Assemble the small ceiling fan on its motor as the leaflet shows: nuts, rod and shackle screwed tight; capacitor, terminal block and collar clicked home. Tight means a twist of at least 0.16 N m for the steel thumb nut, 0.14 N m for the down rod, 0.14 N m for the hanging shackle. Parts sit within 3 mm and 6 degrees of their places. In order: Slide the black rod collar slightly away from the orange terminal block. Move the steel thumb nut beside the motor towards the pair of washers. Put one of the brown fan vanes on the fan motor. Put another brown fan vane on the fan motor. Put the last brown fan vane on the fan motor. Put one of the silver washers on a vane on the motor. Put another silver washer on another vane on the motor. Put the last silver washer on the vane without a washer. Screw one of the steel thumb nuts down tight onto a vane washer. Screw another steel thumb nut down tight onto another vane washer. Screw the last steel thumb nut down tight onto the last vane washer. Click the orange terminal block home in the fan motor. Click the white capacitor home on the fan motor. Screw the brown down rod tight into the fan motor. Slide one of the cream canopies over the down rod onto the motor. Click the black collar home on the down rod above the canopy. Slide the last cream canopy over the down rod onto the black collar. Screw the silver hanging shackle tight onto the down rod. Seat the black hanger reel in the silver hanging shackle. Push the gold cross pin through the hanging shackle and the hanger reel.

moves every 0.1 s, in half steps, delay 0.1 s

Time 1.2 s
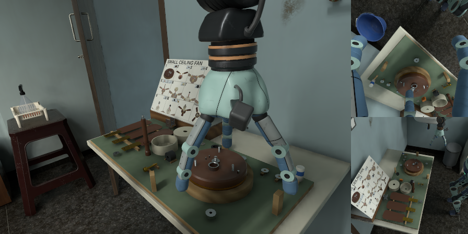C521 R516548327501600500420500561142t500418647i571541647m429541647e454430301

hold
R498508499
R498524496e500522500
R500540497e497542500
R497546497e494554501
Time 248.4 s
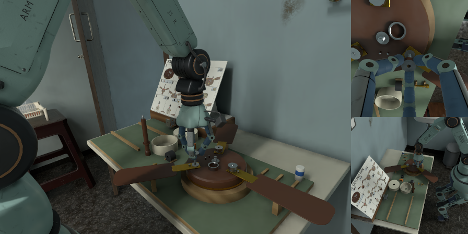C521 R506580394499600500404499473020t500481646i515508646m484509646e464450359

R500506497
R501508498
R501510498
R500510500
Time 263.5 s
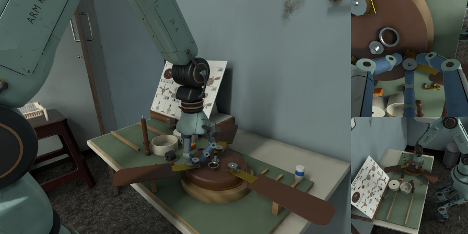C521 R505585394500600500404500473029t500477646i519511646m481511646e466452361

R500500500500476500500
hold
hold
R500500500500504500500t500504500i497498500m504498500
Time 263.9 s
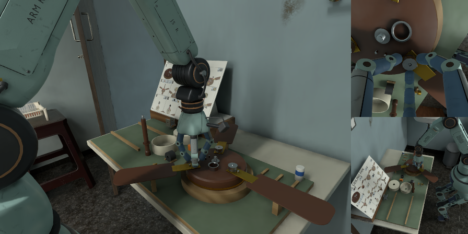C521 R506585394500600500411500455029t500477646i519511646m481511646e466452361

R501500498500506500500
R500500497500508500500t500504500i497498500m504498500
R498500499500518500500t500505500i496498500m500499500
R500500500500554500500t500499500
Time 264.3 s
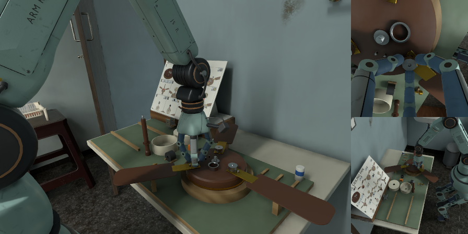C521 R506585394500600500408500460023t500480647i517509646m483510647e466452361

R500500500498590499500t500502499i498500499m503498498
R500502500498606499500t500505498i494498497m508496497
R499500502500610500500t500509497i490496495m512493495
R500500500500610500500t500509496i490495495m511492495
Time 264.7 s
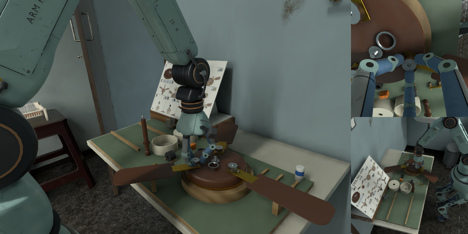C521 R505585394500600500406500534021t500481647i516508646m485510646e466452361

R500500500500610500500t500509496
R500500500498610499500i490496495m509491495
R500500500498610499500
R500500500500610500500
